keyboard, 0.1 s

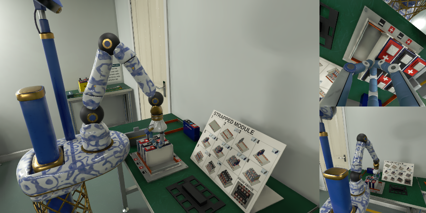R -34 544 923, 1 100 -1, -45 2 89, 0, tips 0 -8 146, 5 5 145, -5 5 145. Base. Camera 665, -2 34 94, 100 6 0

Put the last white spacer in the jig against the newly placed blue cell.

> d1 thumb 0 -14 8 index 16 11 13 middle -16 11 12
